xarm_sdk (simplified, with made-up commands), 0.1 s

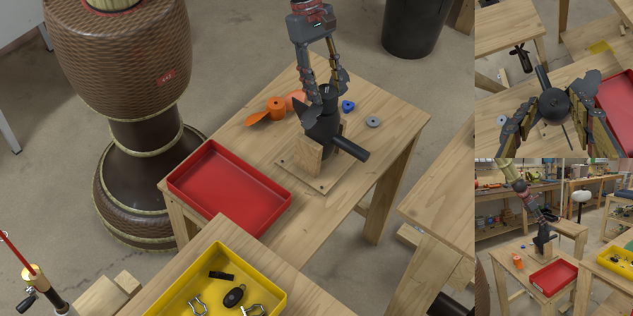R 630 149 266, 48 -11 -87, -23 -97 -1, 51. Camera 1144 -529 1162, -46 37 -81, 67 74 -4
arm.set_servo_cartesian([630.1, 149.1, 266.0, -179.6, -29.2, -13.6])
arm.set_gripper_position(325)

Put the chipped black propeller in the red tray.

arm.set_servo_cartesian([629.5, 149.2, 298.3, -179.5, -29.2, -13.6])
arm.set_gripper_position(266)
